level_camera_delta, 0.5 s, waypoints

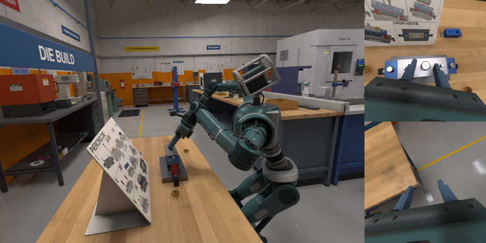R 97 260 1522, -63 77 6, 9 -1 100, 62. L -63 318 885, -61 79 6, 9 0 100, 42. Base. Camera 445, -1 23 97, 100 4 0

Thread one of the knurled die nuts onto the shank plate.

R500500500 L490447474498494484506 B500500500
